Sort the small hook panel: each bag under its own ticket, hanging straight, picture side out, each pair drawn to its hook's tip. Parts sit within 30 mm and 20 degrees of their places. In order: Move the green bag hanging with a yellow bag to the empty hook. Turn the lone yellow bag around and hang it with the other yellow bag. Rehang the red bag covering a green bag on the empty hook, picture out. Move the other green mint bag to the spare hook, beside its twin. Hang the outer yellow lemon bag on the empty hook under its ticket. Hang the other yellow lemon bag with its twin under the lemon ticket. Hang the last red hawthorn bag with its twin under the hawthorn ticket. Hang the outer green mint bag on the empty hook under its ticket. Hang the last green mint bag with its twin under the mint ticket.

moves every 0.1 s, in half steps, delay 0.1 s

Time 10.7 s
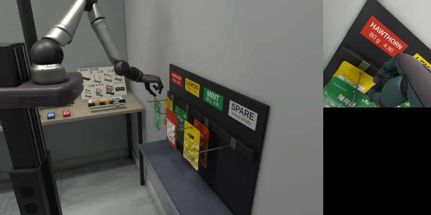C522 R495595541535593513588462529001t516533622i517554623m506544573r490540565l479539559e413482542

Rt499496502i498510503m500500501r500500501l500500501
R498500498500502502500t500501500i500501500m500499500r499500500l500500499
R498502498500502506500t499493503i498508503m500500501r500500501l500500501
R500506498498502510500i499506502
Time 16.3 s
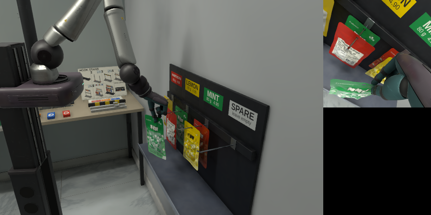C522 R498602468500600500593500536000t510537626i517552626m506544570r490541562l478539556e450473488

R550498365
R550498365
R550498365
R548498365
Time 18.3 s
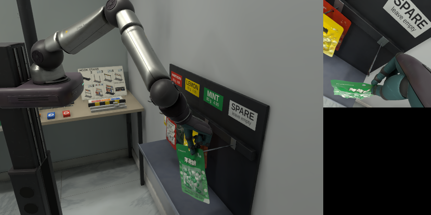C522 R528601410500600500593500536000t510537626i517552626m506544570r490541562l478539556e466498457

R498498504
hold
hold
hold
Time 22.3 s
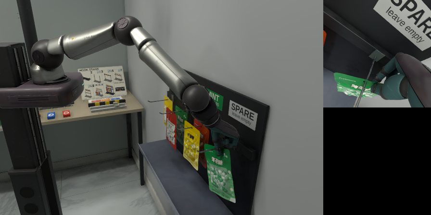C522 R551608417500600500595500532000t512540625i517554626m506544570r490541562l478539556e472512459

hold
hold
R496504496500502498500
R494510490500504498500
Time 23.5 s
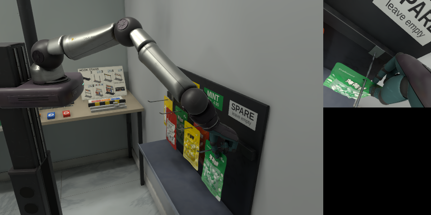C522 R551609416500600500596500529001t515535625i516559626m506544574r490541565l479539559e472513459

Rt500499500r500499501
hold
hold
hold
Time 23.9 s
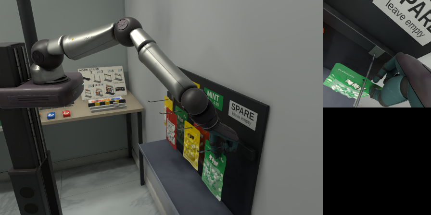C522 R551609416500600500596500529004t515533624i516560625m506544574r490540566l479539560e472513459

R498496502
hold
hold
R496496500
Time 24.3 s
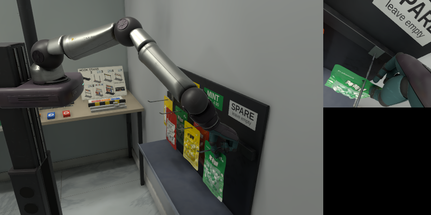C522 R551609416500600500596500529004t515533624i516560625m506544574r490540566l479539560e472513459

R496494500
R496490500
R498478500
R498466500500500498500t500497500i500503500
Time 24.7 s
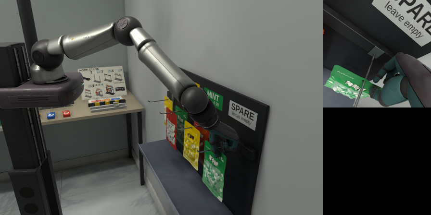C522 R551608416500600500596500529004t515533624i516560625m506544574r490540566l479539560e472512459

R496452500502498492500
R492446500504496486500
R488448498510492474500
R482454498511490466500
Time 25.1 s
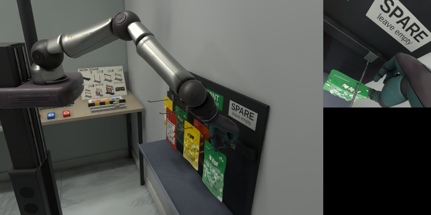C522 R550600416507600502595493531008t515530624i516563625m506544574r490540566l479539560e470506458

R472464506511482462500
R462470521507474464500
R449480539502464472500
R441486553496458478500
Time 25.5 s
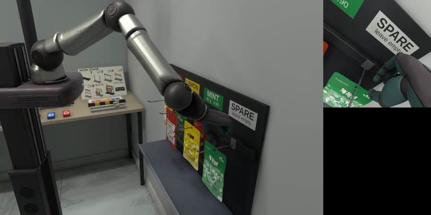C522 R546595418525596509587474542008t515530624i516563625m506544574r490540566l479539560e466500453

R435492563492454482500
R433496567490454486500
R433496567488452486500
R435496567488452488500
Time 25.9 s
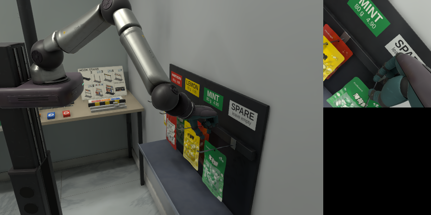C522 R536594428531594511571469563008t515530624i516563625m506544574r490540566l479539560e463494454

R439496567488452488500
R441498569488452490500
R445496569486452490500
R447498571486452490500
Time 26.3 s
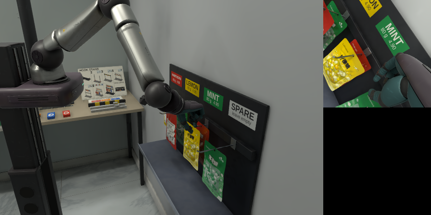C522 R527594439534593512550471582008t515530624i516563625m506544574r490540566l479539560e462491457

R451498571484452490500
R453498571484452492500
R455498573484452494500
R459498573484452494500
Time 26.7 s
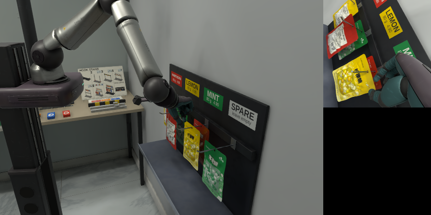C522 R521594449536592513528476593008t515530624i516563625m506544574r490540566l479539560e461488462

R459500573484454494500
R461500573482454494500
R459498573482454494500
R459498573482452494500
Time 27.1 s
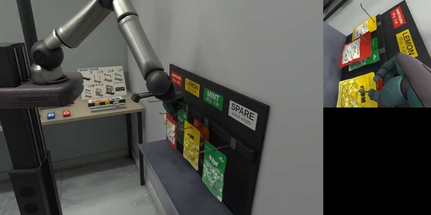C522 R514594462535593513499486599008t515530624i516563625m506544574r490540566l479539560e460483471

R461498575482452492500
R463500575482452492500
R465500575482452492500
R467498575482454494500
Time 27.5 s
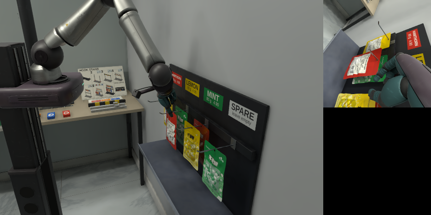C522 R509594473536592513476496597008t515530624i516563625m506544574r490540566l479539560e458481478

R467498575482454494500
R471498576482454494500
R471500578484452494500
R475500578484452494500
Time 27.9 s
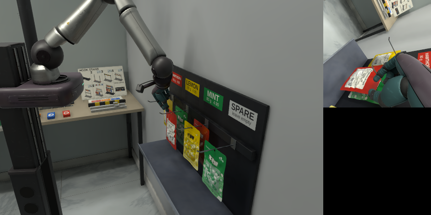C522 R503594486536593513449508586008t515530624i516563625m506544574r490540566l479539560e453477489

R475498578484452494500
R477498578482454492500
R477498578482454492500
R477498578482454492500
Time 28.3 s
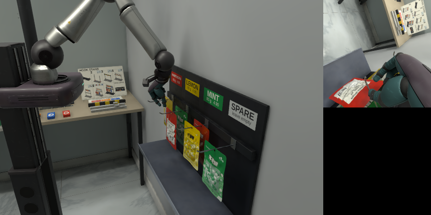C522 R500594499536592513429517568008t515530624i516563625m506544574r490540566l479539560e449475498

R479498578482454492500
R481498578482454492500
R485500580482454492500
R489500582482454490500
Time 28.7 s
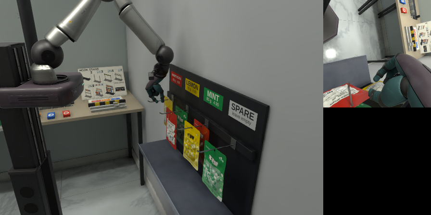C522 R497594511536592513417526549008t515530624i516563625m506544574r490540566l479539560e445474505

R495502586482454490500
R503500588482454486500
R509502590484454486500
R515500592484456484500
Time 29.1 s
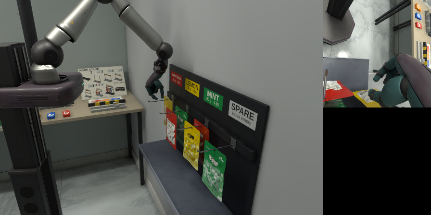C522 R498594527539591513409536520008t515530624i516563625m506544574r490540566l479539560e440476517

R521502594484456482500
R527502596484456482500
R529502594484458480500
R529502592486458482500e475548570
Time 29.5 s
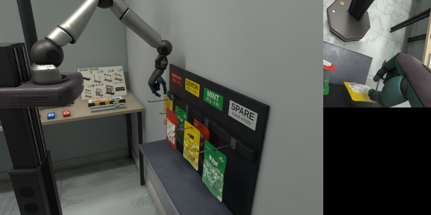C522 R502595542543589515411545494008t515530624i516563625m506544574r490540566l479539560e437481527

R525502580488464482500e471550572
R521502570490468486500e471550566
R515502550492476488500e479540548
R511500534494484492500
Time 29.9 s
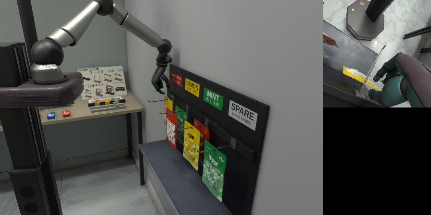C522 R506595554547586518418551474008t515530624i516563625m506544574r490540566l479539560e432488537

hold
R500498506498496498500
R498498500
hold
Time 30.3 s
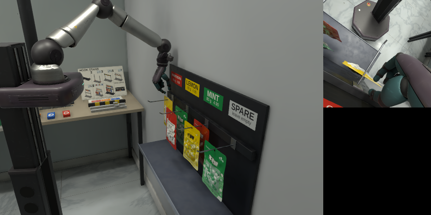C522 R507595557548586518420552470008t515530624i516563625m506544574r490540566l479539560e431490539

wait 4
R498498494
hold
hold
hold
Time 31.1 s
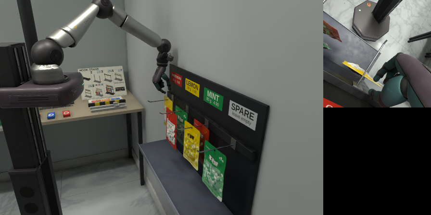C522 R507595557548586518420552470008t515530624i516563625m506544574r490540566l479539560e431490539

hold
R498508496502500498500
R496520496
R496538496502500496500
R496550496
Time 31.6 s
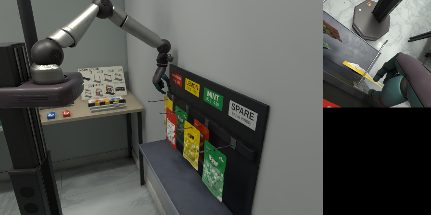C522 R507597556549585519420552470008t515530624i516563625m506544574r490540566l479539560e432491539

R496558498500500500500
R496558498500500504500
R498548498500500506500
R498536496498500506500
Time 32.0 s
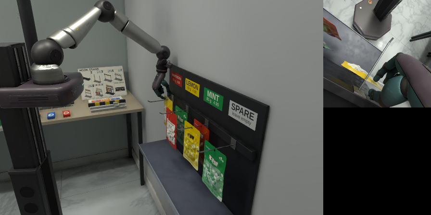C522 R507606557549585519420552470008t515530624i516563625m506544574r490540566l479539560e434496541

R498520498
hold
hold
Rt500506500i500496500
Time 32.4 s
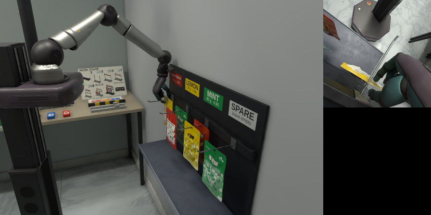C522 R507610556547587518419550470008t515530624i516563625m506544574r490540566l479539560e436499541

hold
Rt500506500i500495500
Rt500505500i500495500
Rt500505500i500495500
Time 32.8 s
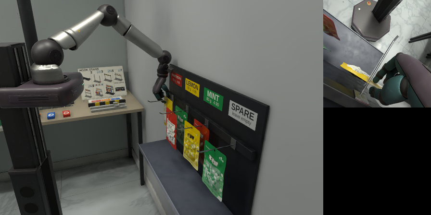C522 R507610556547587518419550470000t515536625i516558626m506544574r490540566l479539560e436499541

Rt500502499i500498499
Rt501502499i501498499m500500498r500500499l500500498
Rt501504499i501496499m500500497r500500498
Rt500504499m500500497r500500497l500500498
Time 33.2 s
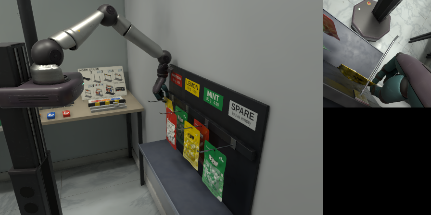C522 R507610556547587518419550470000t515539624i516556625m506544573r491540565l479539559e436499541

Rm500500498l500501498
Rm500500498r499501498
hold
hold
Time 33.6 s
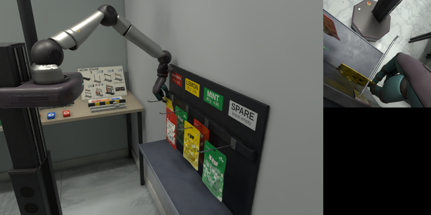C522 R507610556547587518419550470000t515539624i517555626m506544571r490540562l478540557e436499541

R492498494500500504500
R484498492498500508500
R472496486494498514500
R462494485492498520500
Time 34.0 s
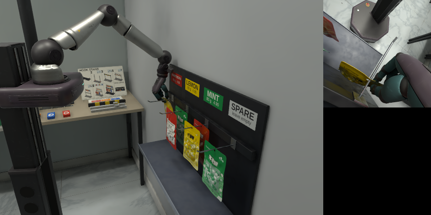C522 R505610556544588517417547469000t514539624i517555626m506544570r490541562l478540556e436499541

R454494481490498524500
R452494481490500526500
R452494479488500528500
R452494479488500528500
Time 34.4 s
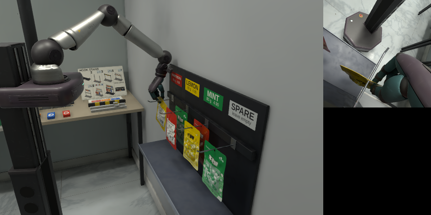C522 R497610553531594512412533467000t515540624i517555626m506544570r490541562l478540556e436499541

R452494479488500528500
R450494479490498528500
R450494481490498528500
R450494481490498526500
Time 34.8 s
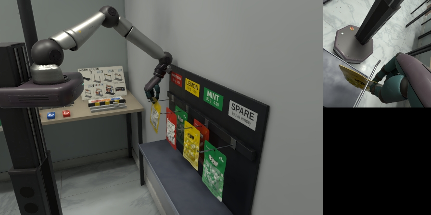C522 R489609550516599507408517464000t516540624i517555626m506544570r490541562l478540556e438500541

R452492481490500524500
R452488481492500520500e490510514
R454484481494500516500
R454478481496500510500
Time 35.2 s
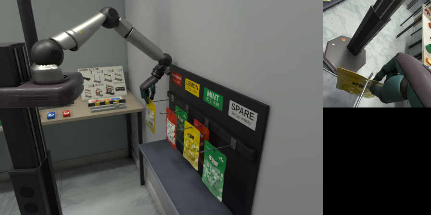C522 R482608547505600502407505464000t515540624i517555626m506544570r490541562l478540556e438501541

R456476477496504506500
R460476471498508504500
R465480461498518504500
R471482450500528502500
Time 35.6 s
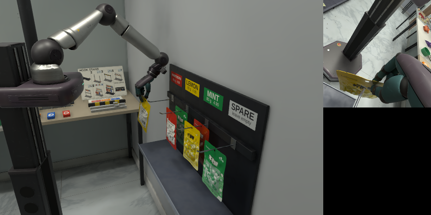C522 R475605544501600501406501466000t513540624i517555626m506544570r490541562l478540556e434498542

R473484438500538502500
R475484430500544500500
R477486426500548502500
R483488428500550500500
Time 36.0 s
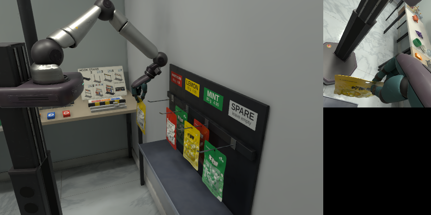C522 R471603534500600500401500486000t513540624i517555626m506544570r490541562l478540556e434492539

R489490432500550502500
R497492438500550500500
R503496440500550500500
R507498442500550500500
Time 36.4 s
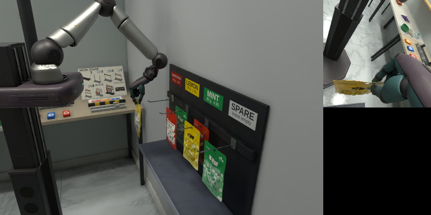C522 R470601524500600500401500513000t513540624i517555626m506544570r490541562l478540556e436488534

R509498444500550500500
R509498444500550500500
R509498444500550500500
R509498444500550500500e531490454
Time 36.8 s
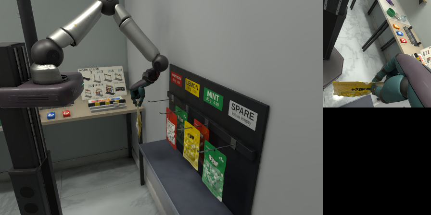C522 R472601515500600500408500540000t513540624i517555626m506544570r490541562l478540556e441487528

R509498444500550500500
R509498444500550500500
R509498444500550500500
R509498444500550500500
